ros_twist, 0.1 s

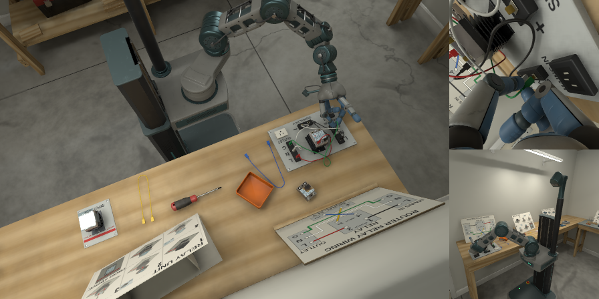R 495 -370 914, -12 -81 -57, 99 -3 -17, 0, tips 0 -13 159, -23 0 98, 0 7 154, -127 0 135. Base. Camera -42 -740 1996, 8 38 -92, 92 -38 -7

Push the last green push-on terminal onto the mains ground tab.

twist: {linear: {x: 0.004, y: -0.004, z: -0.014}, angular: {x: -0.01, y: 0.05, z: 0.00}}
gripper: {position: 0.000}
thumb: {thumb_x: 0.000, thumb_y: 0.020, thumb_z: -0.017}
index: {index_x: 0.000, index_y: 0.000, index_z: 0.000}
middle: {middle_x: 0.000, middle_y: 0.000, middle_z: 0.000}
ring: {ring_x: 0.000, ring_y: 0.000, ring_z: 0.000}
cmd_vel: {linear: {x: 0.000, y: 0.000}, angular: {z: 0.00}}
